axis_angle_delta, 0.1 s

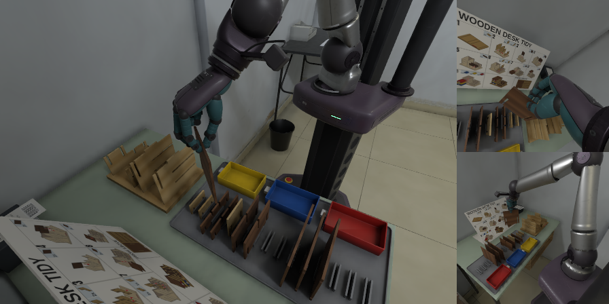R 611 58 292, 5 0 -100, 98 -21 5, 0, tips 15 40 123, 21 56 125, 4 54 123, -10 40 66, -21 39 60. Base. Camera 767 361 558, -44 -61 -66, -79 61 -5

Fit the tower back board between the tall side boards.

position: 2.9 -6.3 0.2; rotation: 0.02 -0.03 1.00 12.5; gripper: 0.0; thumb: 0.0 1.3 -0.5; index: -0.1 -0.5 -0.2; middle: 0.0 -0.5 -0.3; ring: 0.0 0.0 0.0; little: -0.1 0.0 0.0
